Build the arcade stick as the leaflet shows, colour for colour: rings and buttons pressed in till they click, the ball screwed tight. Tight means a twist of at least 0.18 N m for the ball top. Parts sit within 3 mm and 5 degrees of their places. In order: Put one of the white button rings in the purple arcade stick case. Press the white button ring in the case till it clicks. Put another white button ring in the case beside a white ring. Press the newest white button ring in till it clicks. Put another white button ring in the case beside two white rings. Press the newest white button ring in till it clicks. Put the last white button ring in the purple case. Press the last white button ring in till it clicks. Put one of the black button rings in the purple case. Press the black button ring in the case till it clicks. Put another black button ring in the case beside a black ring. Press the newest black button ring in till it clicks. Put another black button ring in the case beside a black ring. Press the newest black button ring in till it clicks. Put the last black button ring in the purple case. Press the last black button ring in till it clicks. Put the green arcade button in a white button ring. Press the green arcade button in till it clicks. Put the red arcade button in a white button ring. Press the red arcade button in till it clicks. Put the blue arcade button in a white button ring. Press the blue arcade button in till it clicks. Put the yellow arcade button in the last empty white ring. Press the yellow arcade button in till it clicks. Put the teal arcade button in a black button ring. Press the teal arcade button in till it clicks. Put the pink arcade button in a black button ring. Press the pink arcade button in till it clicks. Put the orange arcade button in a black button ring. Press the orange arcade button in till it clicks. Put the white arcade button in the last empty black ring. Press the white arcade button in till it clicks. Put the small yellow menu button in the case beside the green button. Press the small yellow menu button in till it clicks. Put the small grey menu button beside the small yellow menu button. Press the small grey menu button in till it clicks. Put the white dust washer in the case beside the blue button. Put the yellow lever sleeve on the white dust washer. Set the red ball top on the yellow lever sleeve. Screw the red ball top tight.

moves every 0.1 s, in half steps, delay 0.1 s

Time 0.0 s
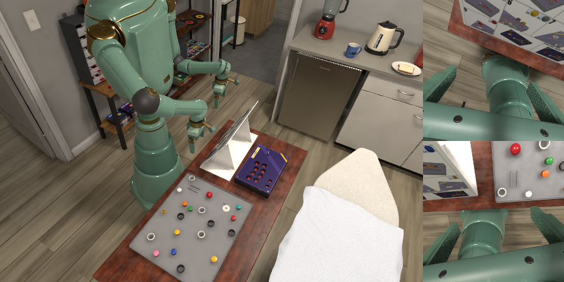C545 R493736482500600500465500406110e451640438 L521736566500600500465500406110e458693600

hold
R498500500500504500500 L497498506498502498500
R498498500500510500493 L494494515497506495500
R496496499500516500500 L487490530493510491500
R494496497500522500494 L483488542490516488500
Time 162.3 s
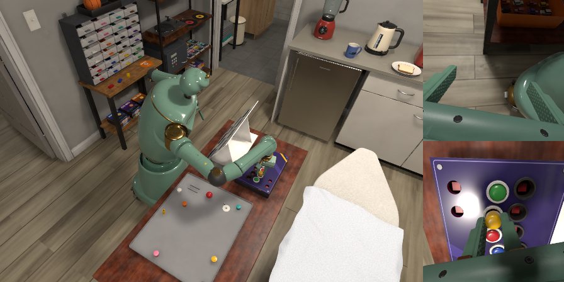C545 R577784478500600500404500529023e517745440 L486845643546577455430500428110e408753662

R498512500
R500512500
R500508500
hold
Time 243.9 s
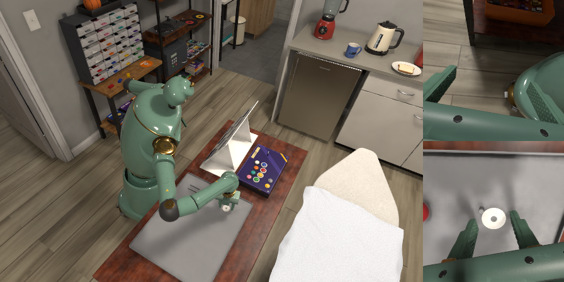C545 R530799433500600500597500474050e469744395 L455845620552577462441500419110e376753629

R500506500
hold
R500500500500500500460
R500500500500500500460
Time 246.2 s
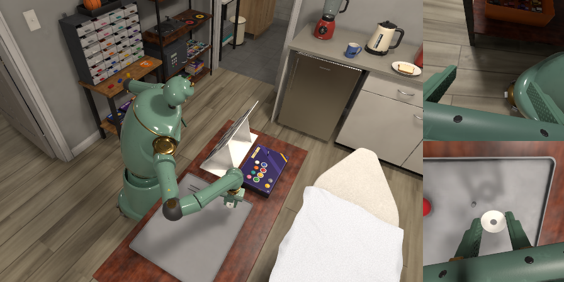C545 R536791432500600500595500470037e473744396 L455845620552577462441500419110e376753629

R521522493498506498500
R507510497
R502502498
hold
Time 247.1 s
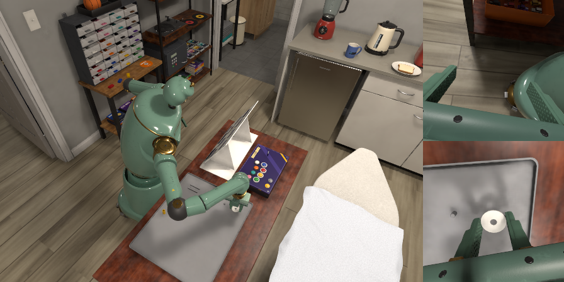C545 R542795430500600500594500465037e477745398 L455845620551577462441500420110e376753629

R496468499500500498500e495474503 L498472500e489482502
R498464500e495470503 L500466500500500498500e489474508
R500456500e497462506 L500458500e488468510
R500450500e499462506 L498452502e488462510
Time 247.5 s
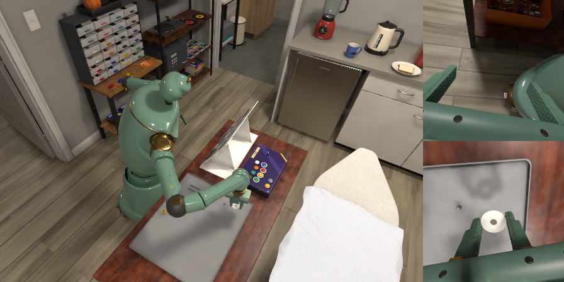C545 R542787429501600500594499465037e476740398 L456838620552576462441501419110e374749629

R498446500e497464506 L500446500e488458512
R498448500e497462506 L500450500e490460513
R498460502e497464506 L498460500e492468513
R500458500e497462506 L500458500e492468513
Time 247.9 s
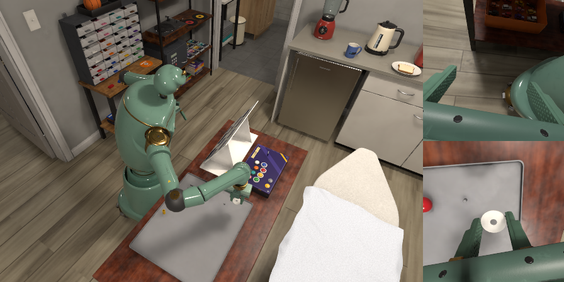C545 R541776429501600500594499465037e475732399 L455827620552576462441501419110e371740632

R500456500e497458506 L500456500e492466513
R500458500e495460505 L500458500e492468513
R500456500e497460506 L500456500e492464513
R500460500e495462505 L500460500e494466513
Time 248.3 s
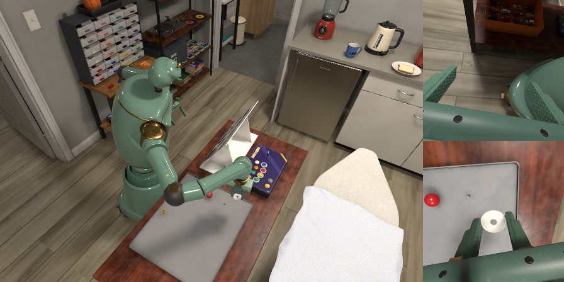C545 R542767430501600500594499465037e475723401 L456818620552576462441501419110e369733634

R498460500e495462505 L498460500e494466511
R500458500e495462505 L500460500e494466511
R500458500e497462506 L500460500e494468511
R500462500e497462506 L500460500e494468509
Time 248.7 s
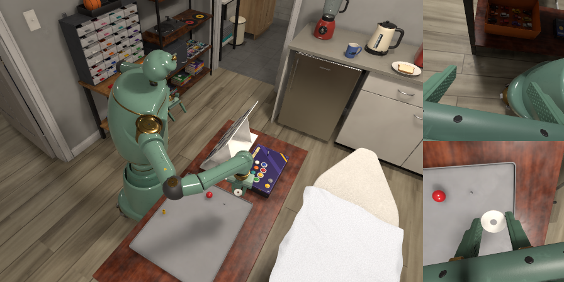C545 R542759429501600500594499465037e474715402 L456809620552576462441501419110e368726637

R500466500e495464505 L498464500e494470509
R498460500e495462505 L498462500e496466512
R498458500e497460506 L500460500e496464512
R500464500e497464506 L500462500e496468510
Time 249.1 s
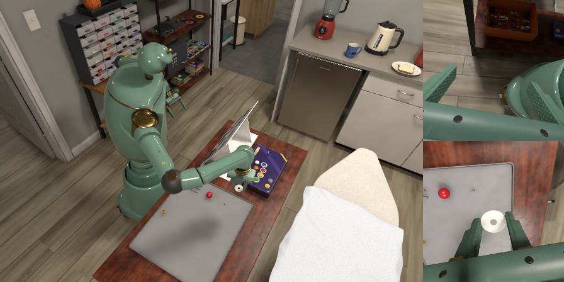C545 R541750430501600500594499465037e474707403 L455801620552576462441501419110e367719639

R500466500e497466506 L500464500e497470508
R500464500e497464506 L500464500e496468510
R500462502e497464506 L498464500e498468510
R500464500e497464506 L500464500e498468510
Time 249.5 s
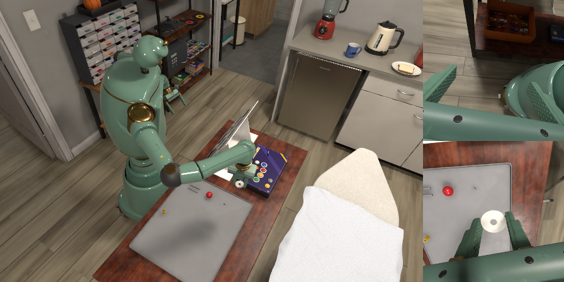C545 R542743430501600500594499465037e473699405 L455793620552576462441501419110e366712641

R500462500e497462506 L500462500e498466510
R500460500e497460506 L500460500e498464510
R500460500e499460508 L498460500e498464510
R500460500e497460508 L498460500e498462510
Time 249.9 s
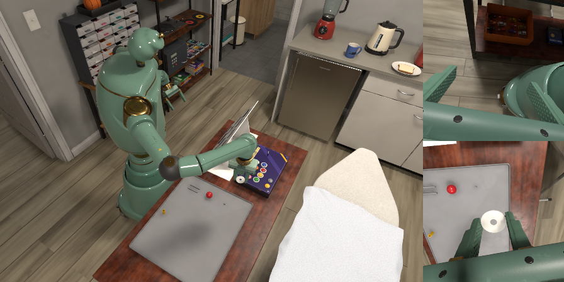C545 R542734430501600500594499465037e473690406 L456785620552576462441501419110e366704643

R500456500e497456508 L500454500e497460508
R500454500e499454508 L500452500500500502500e497460508
R498456500e499454508 L500454500e498458510
R498462500e499456506 L500462502e502458511
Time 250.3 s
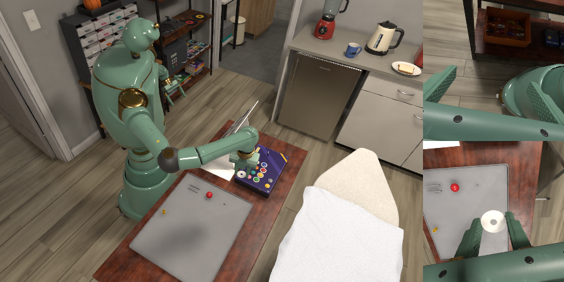C545 R542725430501600500594499465037e473681408 L455775620552577462441500420110e366696645

R500468500e499458508 L498466500e503462509
R500474500500500500500e501466506 L498474500e501472506
R500482500e501480504 L500482500e499482504
L500490500
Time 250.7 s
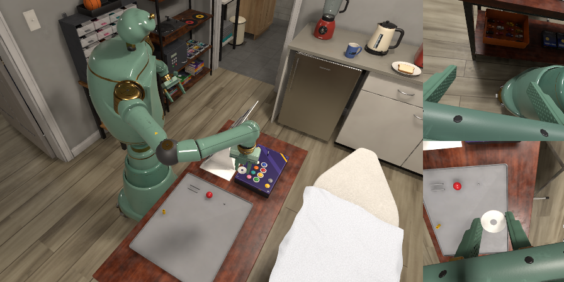C545 R542719430501600500594500465037e472672409 L455769620552577462441500420110e366688647

hold
hold
hold
hold
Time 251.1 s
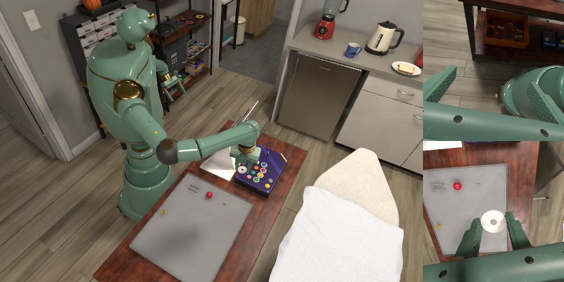C545 R542718430501600500594499465037e472672409 L455768620552577462441500420110e366687647

hold
B501501500
B504505501
B509512502
R501498504500500502500 B514519504
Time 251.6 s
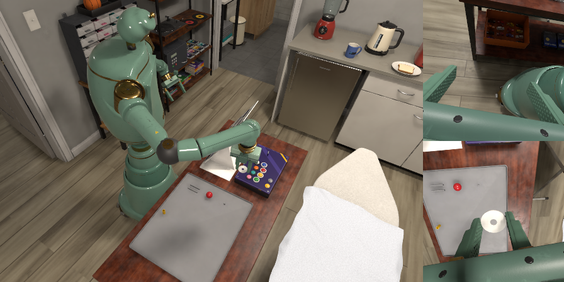C545 R543718431501600501594499465037e473671410 L456768621552577462441500419110e367687648

R503498505 B518525505
B521531505
B525536506
B528539507
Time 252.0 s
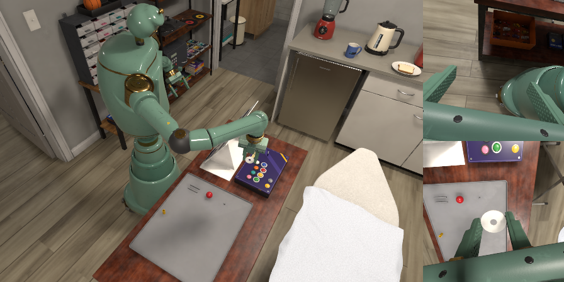C545 R552718445500600501594500467037e482671422 L462768634552577463442500419110e372687658

B530543508
B532545508
B533547508
B533547508
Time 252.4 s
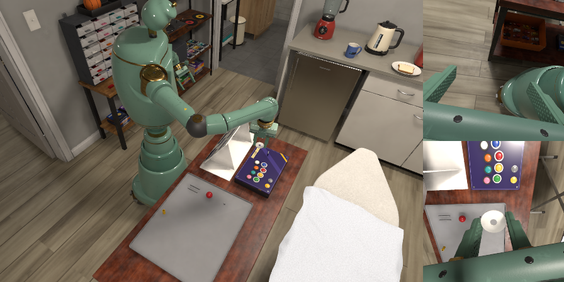C545 R566718469500600500595500469037e496671443 L472768655553577464444500417110e380687676

B533547508
B532545508
B529542508
B527539507
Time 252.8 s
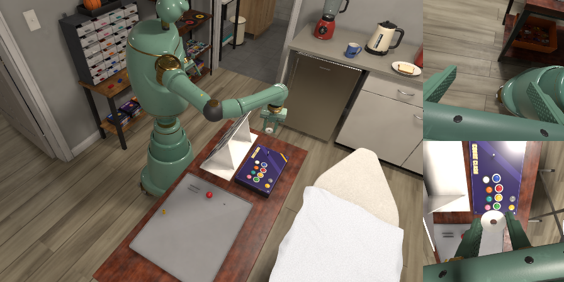C545 R580718494500600500596500471037e510671466 L481768678554577465446500416110e389687697

B524534506
B521529505
B517524504
B512517503
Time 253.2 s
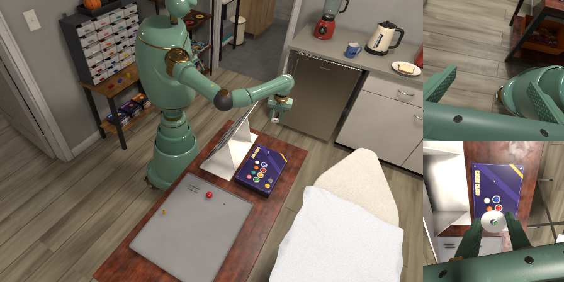C545 R590718511500600500596500473037e521671484 L488768694555577466447500415110e396687712

B507510502
hold
hold
hold
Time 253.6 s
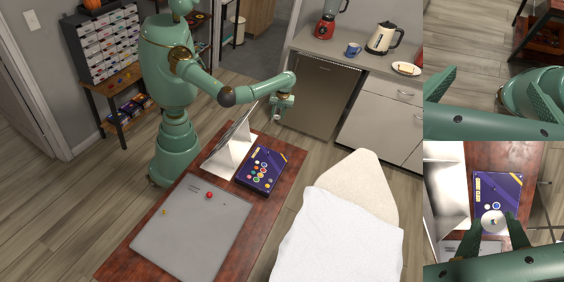C545 R592718516500600500596500474037e525671490 L489768698555577466448500415110e398687717

hold
R500502502
R498514498
R499530496
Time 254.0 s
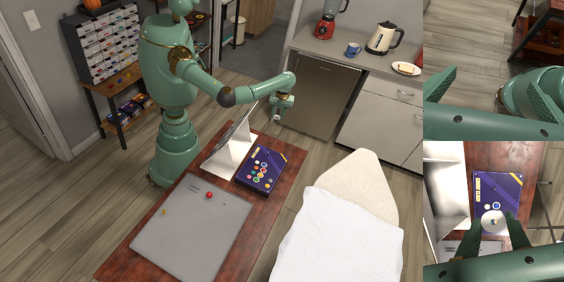C545 R592719516500600500596500474037e524671490 L489768698555577466448500415110e398687717

R499550496
R499568496
R499586496
R499596496
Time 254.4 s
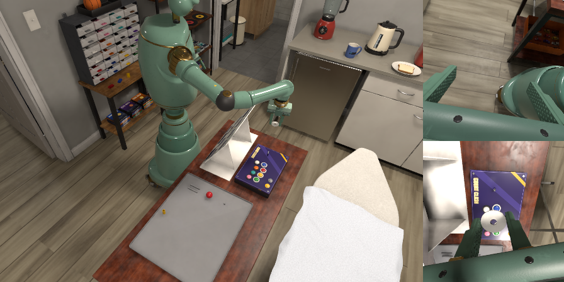C545 R592731515500600500596500473037e524676490 L489768698555577466448500415110e398687717

R498600498
R499600496
R498600498
R498598498
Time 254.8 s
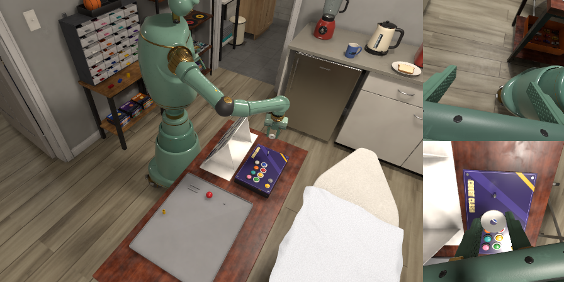C545 R591753514499600500596501473037e523685492 L489768698555577467448500415110e398687717

R498590498
R498576498
R498554498
R500534500
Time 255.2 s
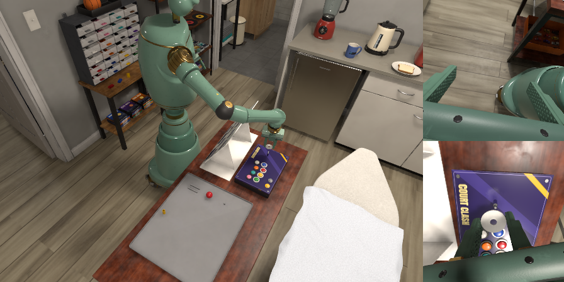C545 R591772514499600501596501473037e524694497 L489768698555577467448500415110e398687717

R500516500
R500504500
hold
hold
R506502503
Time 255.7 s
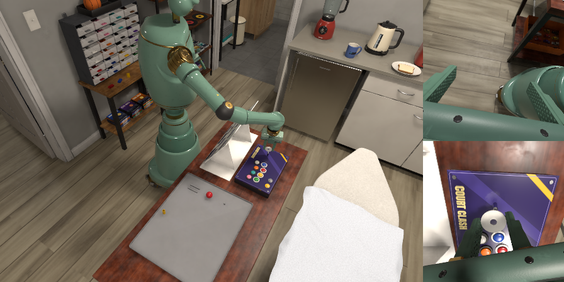C545 R591775514500600500596500473037e524697499 L489768698555577466448500415110e398687717

R511506508
R507512507
R502516502
R500516500
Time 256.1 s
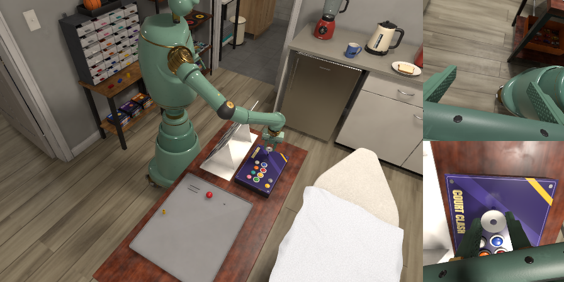C545 R593777515500600500596500473037e525698501 L489768698555577466448500415110e398687717

R500514500
R500514500
R500514500
R500512500
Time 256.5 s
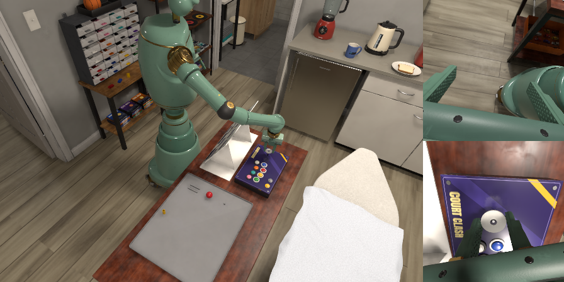C545 R593780515500600500596500473037e526699503 L489768698555577466448500415110e398687717

R498512500
R498518500
R500524500
R500526500
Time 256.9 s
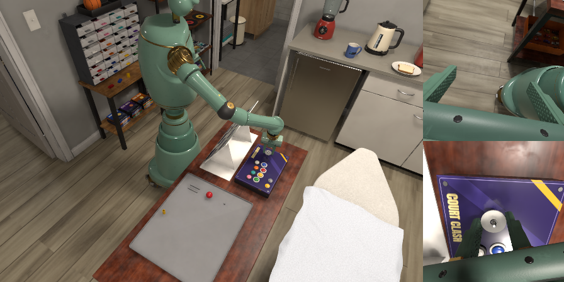C545 R593784515500600501596500473037e526701505 L489768698555577467448500415110e398687717

R500524500
R500516498
R500510500
hold
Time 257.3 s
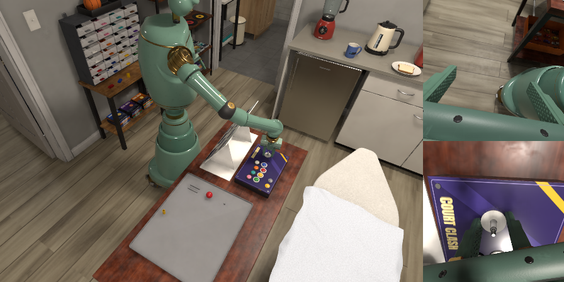C545 R593789515500600501596500473037e527703508 L489768698555577467448500415110e398687717

hold
hold
R500498500500500500514
R500498500500500500509
hold
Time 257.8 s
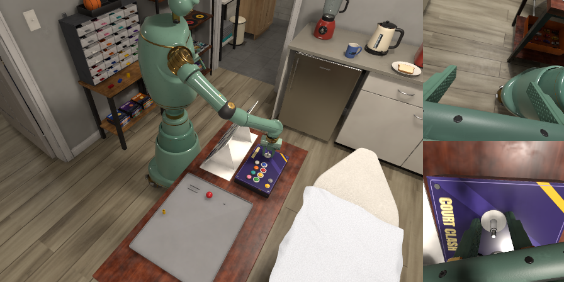C545 R593789515500600500596500473051e527704508 L489768698555577466448500415110e398687717

hold
hold
hold
R500484500
R498466498
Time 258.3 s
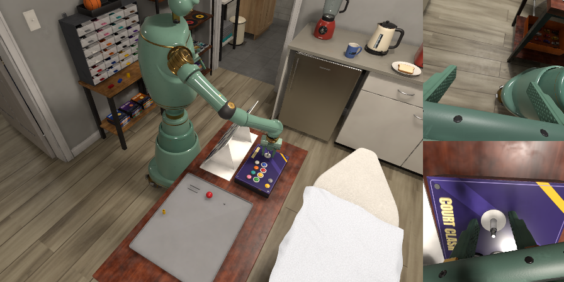C545 R593789515500600500596500473046e527703508 L489768698555577466448500415110e398687717

R498450489500502500500
R496444477500504500500
R484456447500508500500
R471476416500512500500
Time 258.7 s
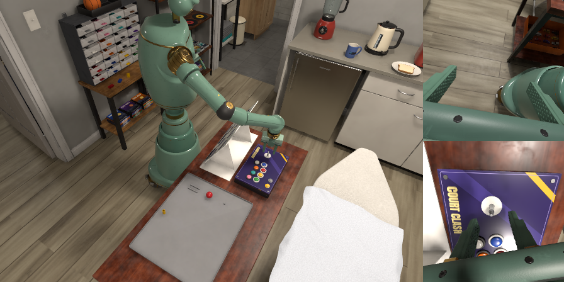C545 R592778511501600500596500471046e525699501 L489768698555577466448500415110e398687717

R456486404502514500500
R448488407502516500503
R439490411500518500500
R433492414500520502491
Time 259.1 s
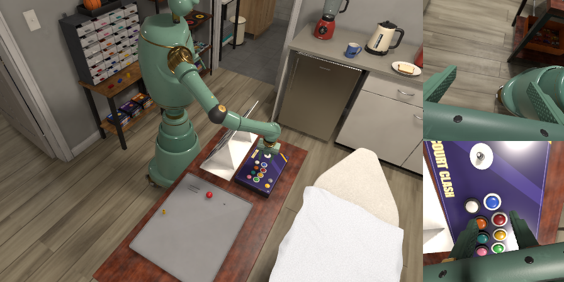C545 R582775491501600501592500460049e516694489 L489768698555577466448500415110e398687717

R430496418500520502500
R425498421500522500495
R423498425500522500500
R420498427500522500496
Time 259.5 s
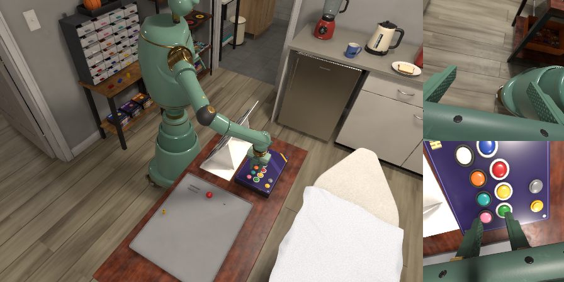C545 R567775474500600500584500446035e503688479 L489768698555577466448500415110e398687717

R418500432500522500500
R413502434502524500500
R413502436502524500500
R412504440500524500500
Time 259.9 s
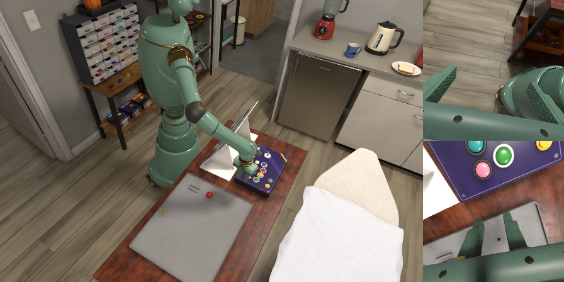C545 R549775459501600501574500433031e492679472 L489768698555577466448500415110e398687717

R410504441500524502500
R407506445500524502500
R407506447500524500500
R405508449500524500500
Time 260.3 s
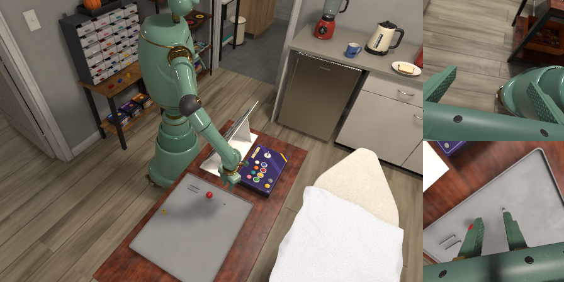C545 R529777446500600500560500420031e486669469 L489768698555577466448500415110e398687717

R402508452500524500500
R402510454500524500500
R403512458500524500500
R401514462502524500500
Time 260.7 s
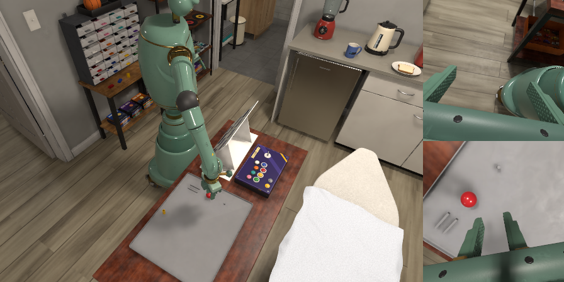C545 R508779436501600500545500411031e484664469 L489768698555577466448500415110e398687717

R400514466500522500500
R399516470500522500500
R397518476500522502500
R396518479500520500500
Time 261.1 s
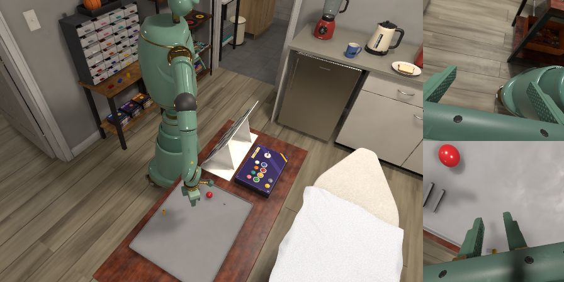C545 R486782429500600500530500404031e482666468 L489768698555577466448500415110e398687717

R397520486500518500500
R398522490500516500500
R409522498500514500500
R423520502500512500500
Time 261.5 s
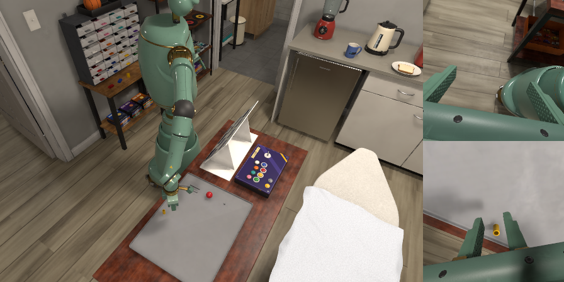C545 R464787426500600501517501401031e479675469 L489768698555577466448500415110e398687717

R443516505498508500500
R463510506498504500500
R483504505
hold
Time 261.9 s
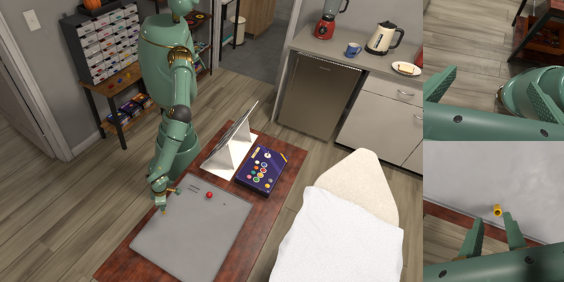C545 R453790427501600500512500401031e476681470 L489768698555577466448500415110e398687717

R500500500
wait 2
R503504496
R505512493
R504518490
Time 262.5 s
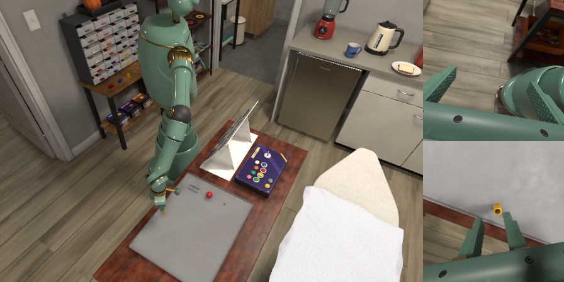C545 R453791426501600500512500401031e476682470 L489768698555577466448500415110e398687717

R503520492
R503522496
R500520498
R500516500
